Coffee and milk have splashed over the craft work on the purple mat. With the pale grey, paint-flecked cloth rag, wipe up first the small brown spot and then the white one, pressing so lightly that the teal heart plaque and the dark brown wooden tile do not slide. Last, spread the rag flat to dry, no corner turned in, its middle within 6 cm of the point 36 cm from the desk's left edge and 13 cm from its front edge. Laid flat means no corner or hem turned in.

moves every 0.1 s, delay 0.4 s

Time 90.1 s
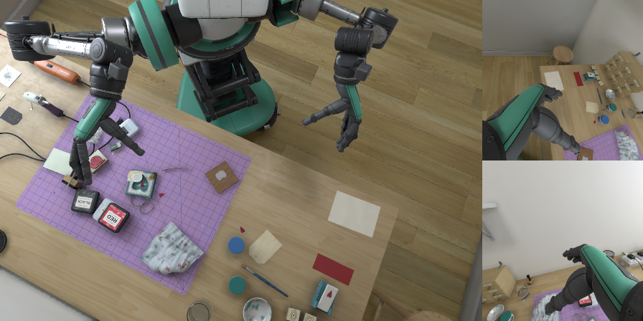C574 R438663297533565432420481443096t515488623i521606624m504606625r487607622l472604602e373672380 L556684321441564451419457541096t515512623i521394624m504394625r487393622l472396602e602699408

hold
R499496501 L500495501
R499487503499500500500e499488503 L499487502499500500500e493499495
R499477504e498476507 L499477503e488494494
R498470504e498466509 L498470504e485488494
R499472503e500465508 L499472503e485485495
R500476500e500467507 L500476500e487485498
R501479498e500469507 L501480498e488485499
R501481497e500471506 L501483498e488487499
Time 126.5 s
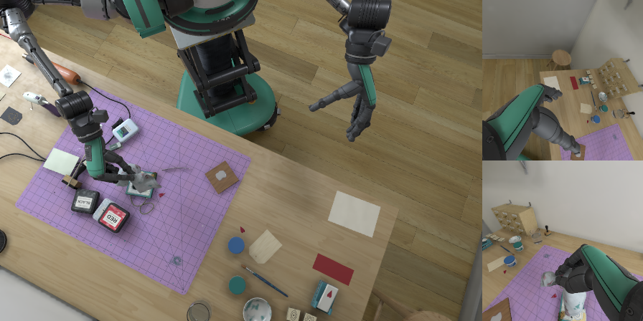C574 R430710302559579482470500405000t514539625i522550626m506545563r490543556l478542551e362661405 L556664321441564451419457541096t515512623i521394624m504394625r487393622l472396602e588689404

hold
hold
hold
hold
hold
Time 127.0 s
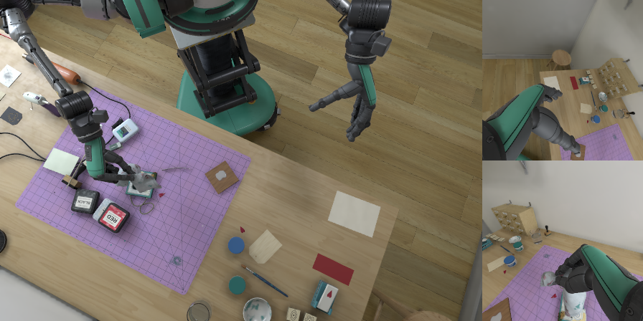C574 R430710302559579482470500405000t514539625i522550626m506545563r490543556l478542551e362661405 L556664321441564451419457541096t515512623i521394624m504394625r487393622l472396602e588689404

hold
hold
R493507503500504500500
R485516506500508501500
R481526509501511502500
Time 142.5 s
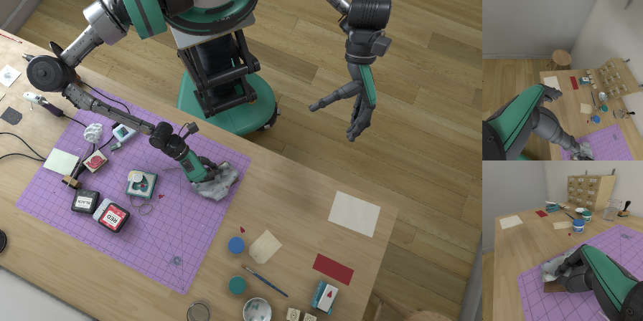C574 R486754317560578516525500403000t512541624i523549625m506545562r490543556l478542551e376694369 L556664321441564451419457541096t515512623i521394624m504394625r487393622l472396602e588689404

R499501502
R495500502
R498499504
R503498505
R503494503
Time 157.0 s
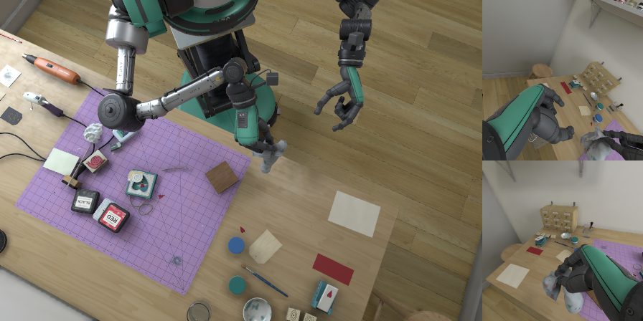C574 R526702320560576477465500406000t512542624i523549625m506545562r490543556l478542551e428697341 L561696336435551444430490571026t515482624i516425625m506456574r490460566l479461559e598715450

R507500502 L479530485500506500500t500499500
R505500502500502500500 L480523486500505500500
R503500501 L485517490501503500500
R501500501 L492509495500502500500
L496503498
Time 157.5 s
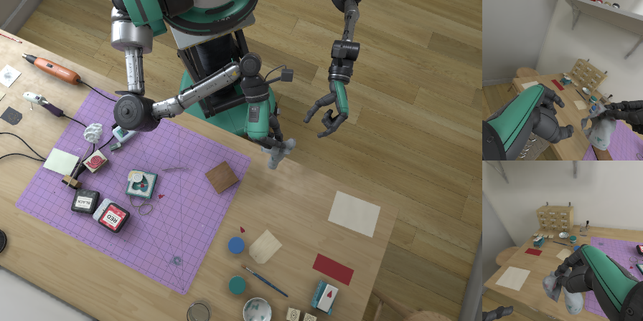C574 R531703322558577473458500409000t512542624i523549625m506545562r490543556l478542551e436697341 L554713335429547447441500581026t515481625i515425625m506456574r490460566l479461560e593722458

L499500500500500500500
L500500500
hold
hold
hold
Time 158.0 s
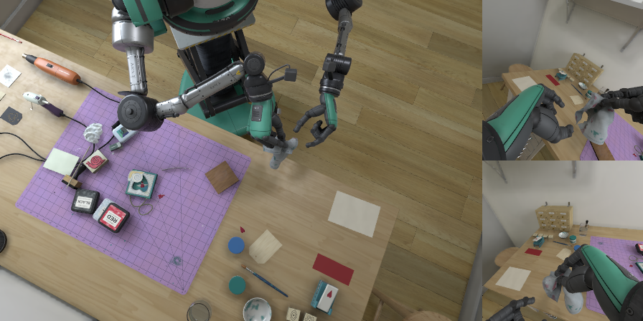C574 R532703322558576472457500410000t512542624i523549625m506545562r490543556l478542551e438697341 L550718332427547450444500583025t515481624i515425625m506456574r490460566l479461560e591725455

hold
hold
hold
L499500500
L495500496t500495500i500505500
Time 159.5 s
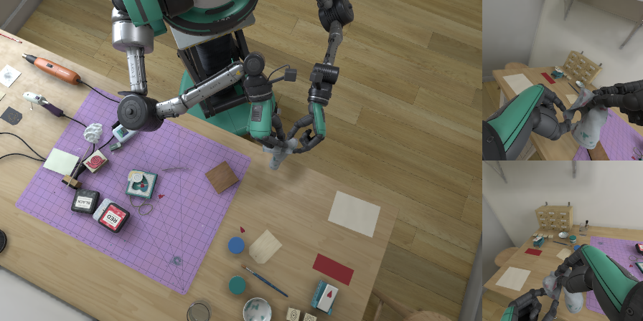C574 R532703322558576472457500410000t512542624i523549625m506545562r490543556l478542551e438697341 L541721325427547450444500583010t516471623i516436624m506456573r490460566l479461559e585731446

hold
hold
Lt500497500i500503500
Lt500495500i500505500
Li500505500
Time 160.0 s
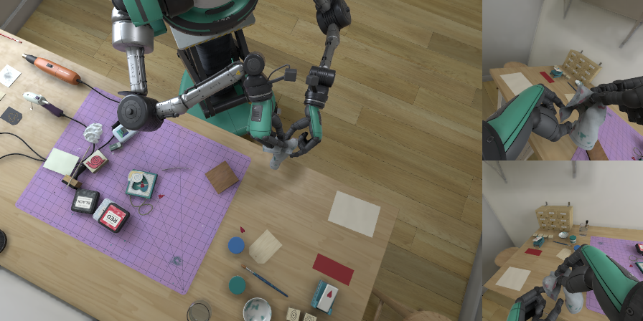C574 R532703322558576472457500410000t512542624i523549625m506545562r490543556l478542551e438697341 L539722324427547450443500582016t515475624i515432625m506456574r490460566l478461560e584731445

Lt500496500i500506500
Lt500497500i500506500
Lt500497500i501506500
Lt500497501i501506500
Lt500497500i501506500
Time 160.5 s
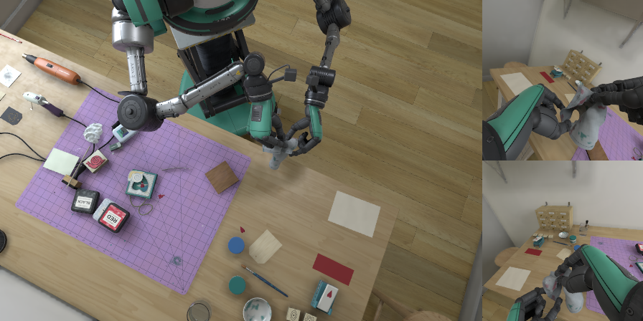C574 R532703322558576472457500410000t512542624i523549625m506545562r490543556l478542551e438697341 L539722324427547450443500582008t515470624i515438626m506456574r490460566l478461560e584731445

Lt500496500i501506500
Lt500494500i501506499
Li501506498
Lt500495500
Lt500493500i500504499
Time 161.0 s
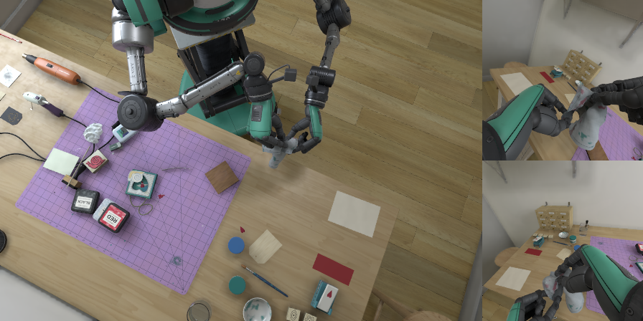C574 R532703322558576472457500410000t512542624i523549625m506545562r490543556l478542551e438697341 L539722324427547450443500582000t515465624i517446626m506456574r490460566l478461560e584731445

Lt501493498i501506498
Lt501487496i502511496m500500498r500500498l501500498
Lt502484494i503517493m500500497r500500497
Lt501482494m500500497l501499497
Lm500500497r500500497
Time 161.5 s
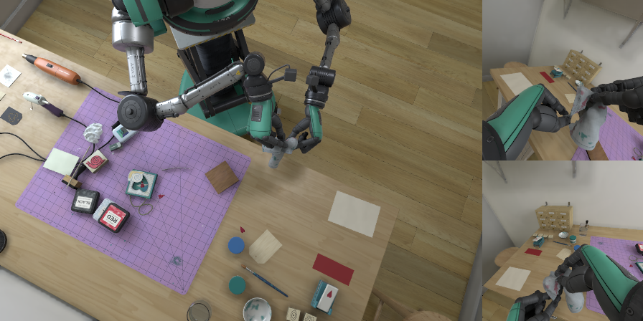C574 R532703322558576472457500410000t512542624i523549625m506545562r490543556l478542551e438697341 L539722324427547450443500582000t515463626i517449626m506456574r490460566l478461560e584731445

Lm500500497r500500497l501500498
Lm500500497r500500497l500500498
Lm500500497r500500497l500500498
Lm500500497l500500498
Lm500500497r500499497l500499498
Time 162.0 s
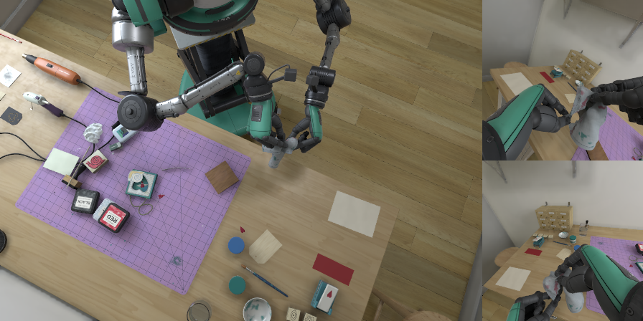C574 R532703322558576472457500410000t512542624i523549625m506545562r490543556l478542551e438697341 L539722324427547450443500582000t515463626i517450625m506456569r490460562l479460556e584731445

R501500501 L501500500m500500497l500499498
R503503504500501500500 L508501501501501498500l500499498
R506506507500503500500e509500501 L516503502502502496500m500499498r500499499
R509510510500504499500e514501502 L524503502504504494500r500499499l500499499
R511512512500505499500 L529501502504505493500
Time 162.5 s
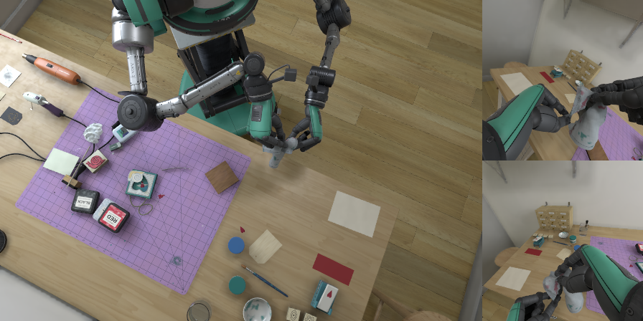C574 R532703322558576472457500410000t512542624i523549625m506545562r490543556l478542551e438697341 L539722324427547450443500582000t515463626i517450625m506456565r490459558l478459553e584731445

R512514514500506499500 L532498501505505492500r499499499
R513514514499506499500 L532494501505505492500
R513514515499506499500 L530491501505505491500r500499499
R513515515499506500500e521503506 L527490503505505491500
R513514514500506500500e519490502 L522489504504505491500
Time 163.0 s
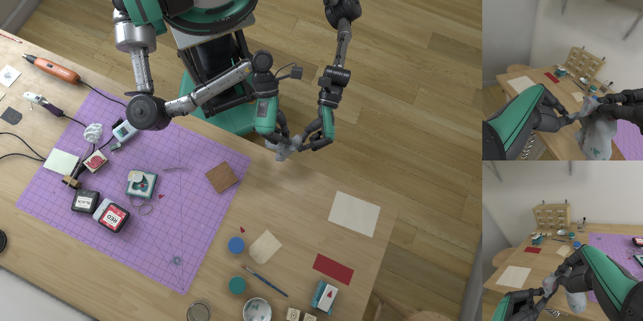C574 R537708327557576468450500413000t511542624i523549625m506545562r490543556l478542551e445699342 L552723325430557458449500586000t515463626i517450625m506455563r490458556l478458551e592723446

R512512512500505499500e517480499 L517490504504505492500
R510510511500504499500e514479499 L513493504504504493500
R507508509500504499500e513484500 L509496504503503495500
R504504505e508491500 L505497503
L502499502501500499500
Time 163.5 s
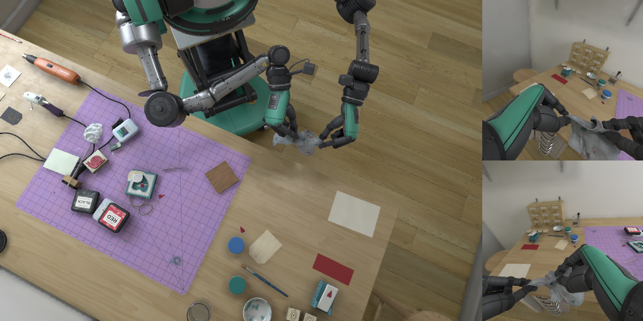C574 R543715334554575461442500419000t511542624i523549625m506545562r490543556l478542551e455697344 L565719327436570469457501590000t515463626i517450625m506455563r490457556l478458551e598714444

hold
hold
hold
hold
hold
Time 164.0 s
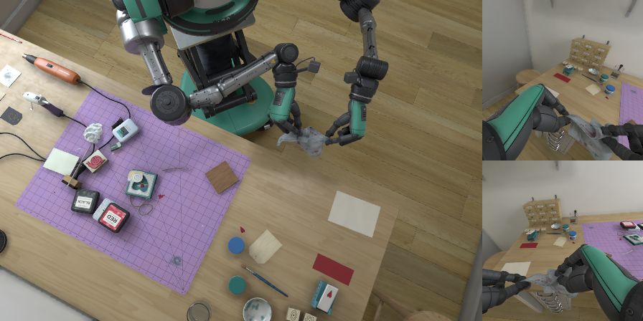C574 R545718336553574459439500421000t511542624i523549625m506545562r490543556l478542551e458693344 L568718328439574472459500591000t515463626i517450625m506455563r490457556l478458551e599712444

hold
hold
hold
hold
hold
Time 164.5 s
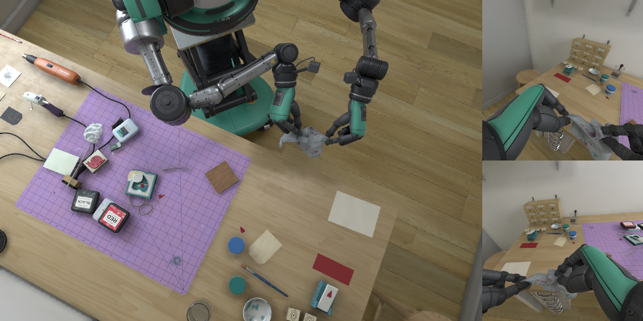C574 R545718336553574459439500421000t511542624i523549625m506545562r490543556l478542551e458693344 L568718328439574472459500591000t515463626i517450625m506455563r490457556l478458551e599712444

hold
hold
hold
R496499495499497499500 L496495497500499499500
R493498489498494498500 L491489493501498498500
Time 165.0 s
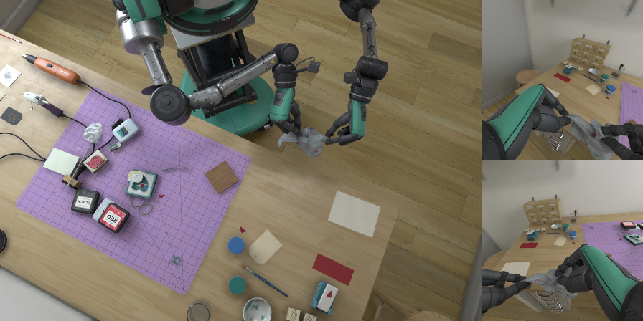C574 R545718336553574459439500421000t511542624i523549625m506545562r490543556l478542551e458693344 L568718328439574472459500591000t515463626i517450625m506455563r490457556l478458551e599712444

R488497481498491496500 L483481488501496497500
R485496475497488494500 L477475484502495497500
R483496472497486493500e447496491 L475472482502494496500
R483496473496485494500e447495494 L476472482502494496500
R485496476497487495500e453496498 L479476485502495497500
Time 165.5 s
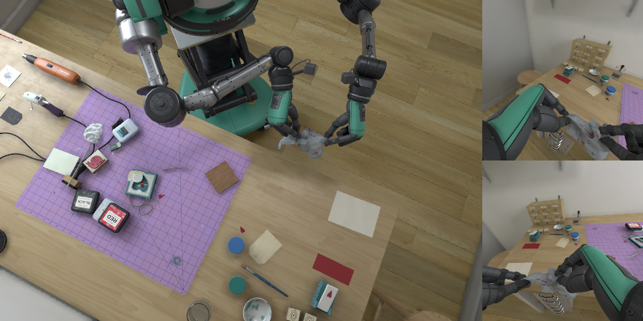C574 R543717332558572462445500417000t511542624i523549625m506545562r490543556l478542551e451693342 L564714326441576471456500590000t515463626i517450625m506455563r490457556l478458551e598712439

R488497480497489495500e461498501 L483481488502496497500
R492497485498492496500 L489486492501497498500
R494499491499495498500 L494491496500498499500
L498496498
R499500499
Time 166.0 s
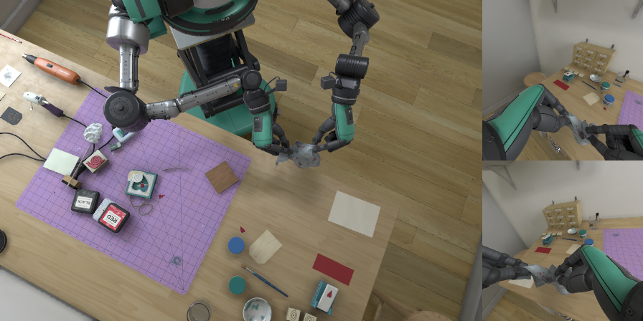C574 R536715320573563473466500406000t511542624i523548625m506545562r490543556l478542551e427691340 L554702317449580469448500585000t515463626i517450625m506455563r490457556l478458551e594708422

R500500500500500500500 L500499500
hold
hold
L500499501
Rt505506498i496493497m500500502r500499501l500500501
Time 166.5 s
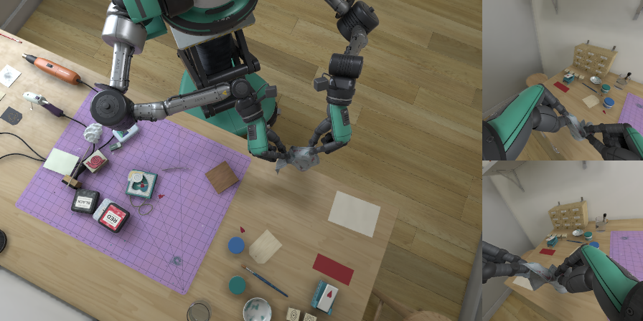C574 R535715317575562476470500405000t511542624i523548625m506545562r490543556l478542551e423691340 L552700316450581468446500584000t515463626i517450625m506455563r490457556l478458551e593707419

Rt504492500i494507500m500499507r500499502l501497503
Rt505481501i495521501m500500508r501497506l501498505
Rt507479501i497519500m500498508r500498508l501498507
Ri497519500m500500505r500499506
Ri498509500m500499503r500500504
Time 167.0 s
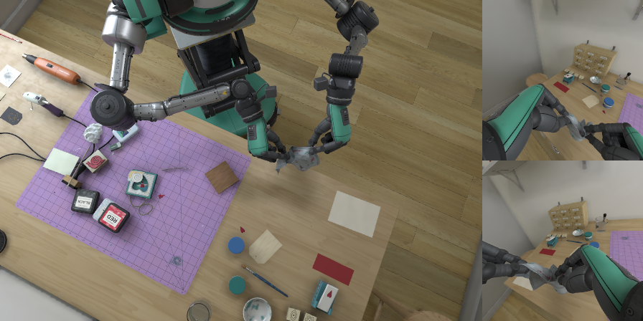C574 R535715317575562476470500405000t509541623i519549625m506545565r490542557l478541552e423691340 L552700316450581468446500584000t515463626i517450625m506455563r490457556l478458551e593707419

Rt500498500m500500502l500500501
hold
hold
hold
R499499500
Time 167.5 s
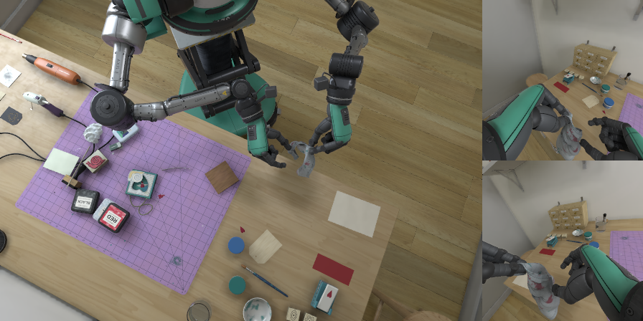C574 R535715317575562476470500405023t516520624i515573626m506543574r490540566l478539559e423691340 L552699316450581468446500584000t515463626i517450625m506455563r490457556l478458551e593707419

R498499500
R495499501500499499500
R492499502500498499500
R486499502499496498500
R481498503499495498500
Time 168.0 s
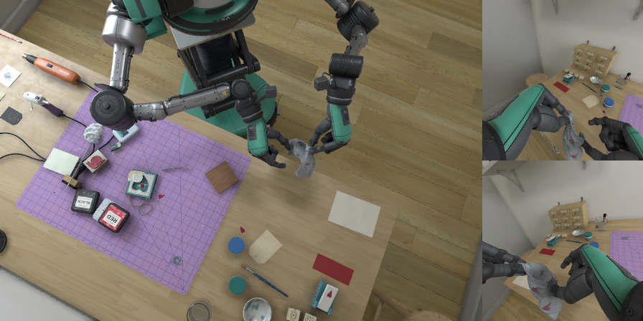C574 R534715317575562476470500405023t515520624i515573626m506543574r490540566l478539559e422691340 L552699316450581468446500584000t515463626i517450625m506455563r490457556l478458551e593707419

R476497503499494497500
R475496503499493497500
R477497503499494497500
R482498503500495498500
R490498502500497498500e484494506
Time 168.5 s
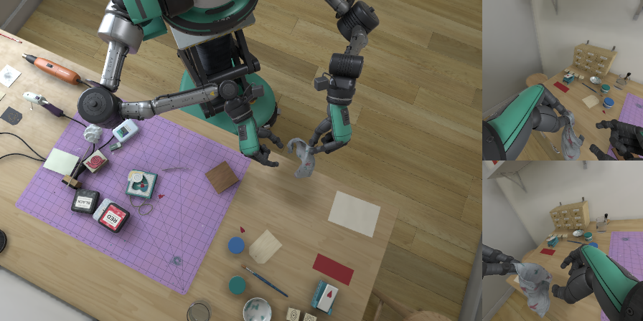C574 R527714319579559481477500403023t515520624i515573626m506543574r490540566l478539559e411691343 L552699316450581468446500584000t515463626i517450625m506455563r490457556l478458551e593707419

R496499500
hold
hold
hold
hold
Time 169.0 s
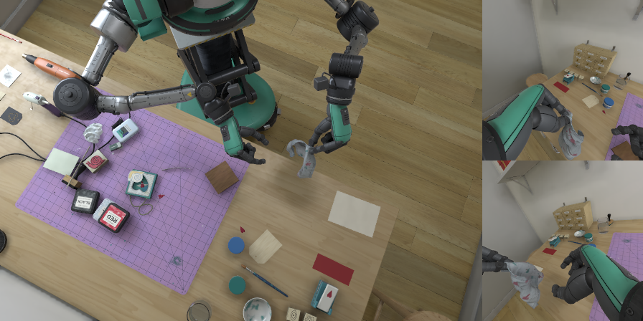C574 R519713320582556486483500401023t515520624i515573626m506543574r490540566l478539559e399689347 L552700316450581468446500584000t515463626i517450625m506455563r490457556l478458551e593707419

hold
hold
hold
hold
hold
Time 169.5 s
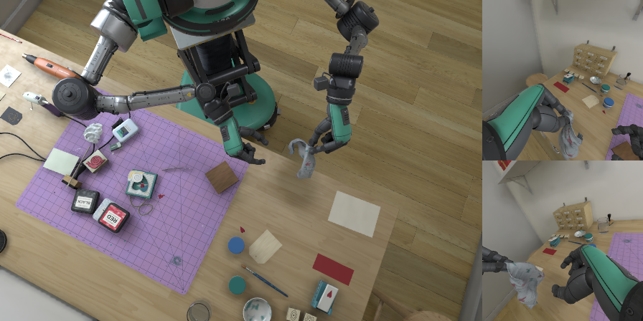C574 R519713320582556486483500401023t515520624i515573626m506543574r490540566l478539559e399689347 L552699316450581468446500584000t515463626i517450625m506455563r490457556l478458551e593707419

hold
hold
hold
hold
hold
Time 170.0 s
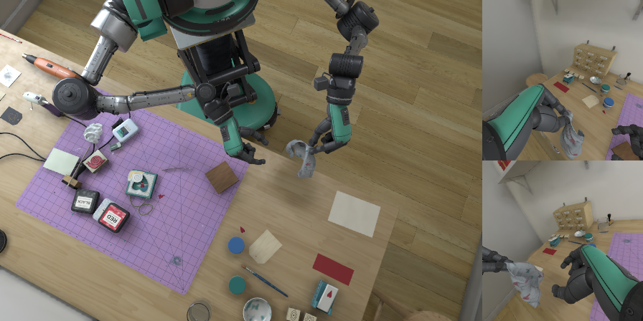C574 R519713320582556486483500401023t515520624i515573626m506543574r490540566l478539559e399689347 L552699316450581468446500584000t515463626i517450625m506455563r490457556l478458551e593707419

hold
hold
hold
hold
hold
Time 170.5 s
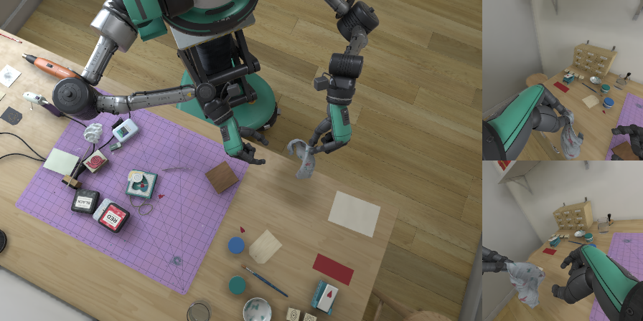C574 R519713320582556486483500401023t515520624i515573626m506543574r490540566l478539559e399689347 L552699316450581468446500584000t515463626i517450625m506455563r490457556l478458551e593707419

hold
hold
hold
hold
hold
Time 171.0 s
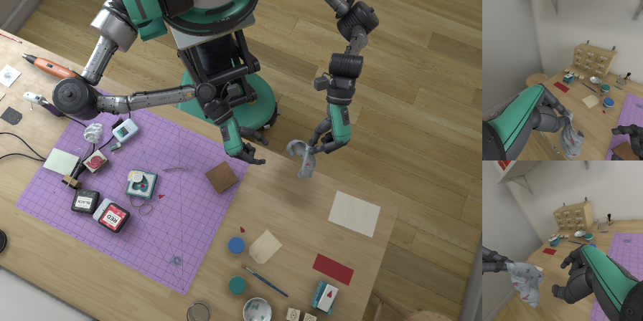C574 R519713320582556486483500401023t515520624i515573626m506543574r490540566l478539559e399689347 L552699316450581468446500584000t515463626i517450625m506455563r490457556l478458551e593707419

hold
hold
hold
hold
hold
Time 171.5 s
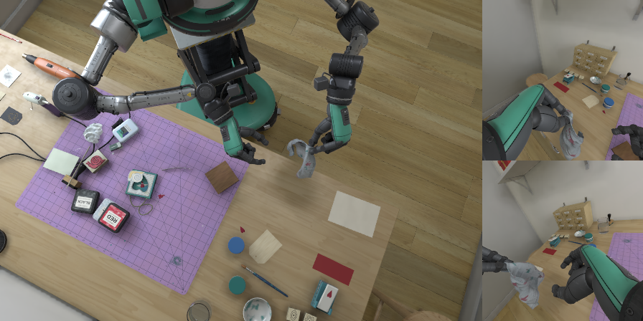C574 R519713320582556486483500401023t515520624i515573626m506543574r490540566l478539559e399689347 L552699316450581468446500584000t515463626i517450625m506455563r490457556l478458551e593707419

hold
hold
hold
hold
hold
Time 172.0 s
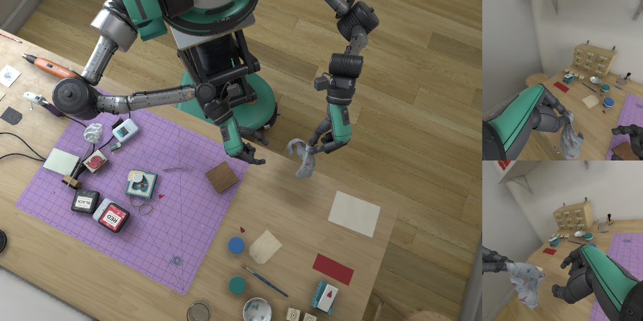C574 R519713320582556486483500401023t515520624i515573626m506543574r490540566l478539559e399689347 L552699316450581468446500584000t515463626i517450625m506455563r490457556l478458551e593707419

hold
R502499499501497500500t499502500i500498500 L499500499500504500500
R504499498502494500500t500506499i501494499m500500499r500500499 L498500497500508500500
R507498496504491499500t500503500i500497500m500501500r500500501 L498499495500513500500
R509498495505488499500t500503500i500496500r499500500 L497499494500517500500
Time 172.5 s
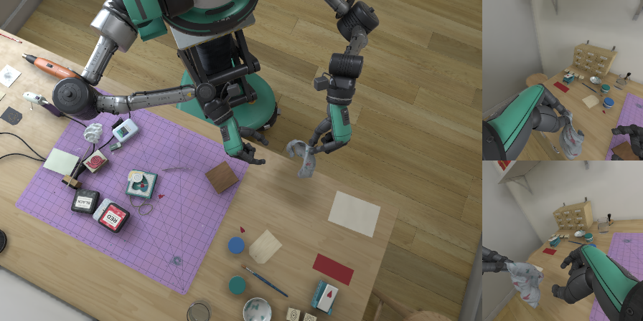C574 R519713320582556486483500401023t515520624i515573626m506543574r490540566l478539559e399689347 L552699316450581468446500584000t515463626i517450625m506455563r490457556l478458551e593707419

R510497494506486499500t500507499i500493499m500500498r500500498l501501499 L497499493500518500500
R510497494506485499500t500499500i500501500m500500501r500501500l501500501 L497500493500518500500
R510497494506485498500m500500501r500500501 L496500494499518500500
R510497495506486498500t500496501l500500501 L496500494499518500500
R509497495505488498500 L496500494500517500500
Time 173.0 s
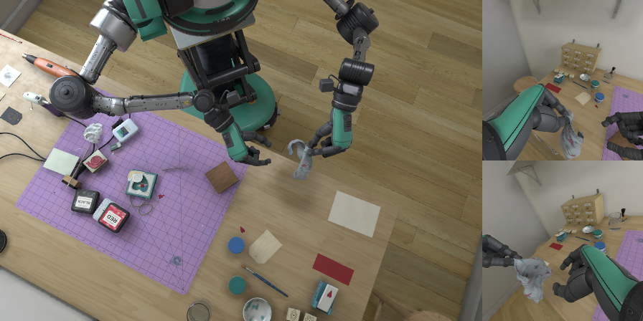C574 R523712319583555504501507400015t515525624i515567625m507544574r490540565l478539559e398687348 L550699314444581481468500595000t515463626i517450625m506455563r490457556l478458551e592706416

R507496496504490499500e504490497 L497500494500515500500
R505498498503493499500e504491497 L497500496500511500500
R503498499502495499500e503495498 L498499498500507500500
R502500500
L500499500500501500500
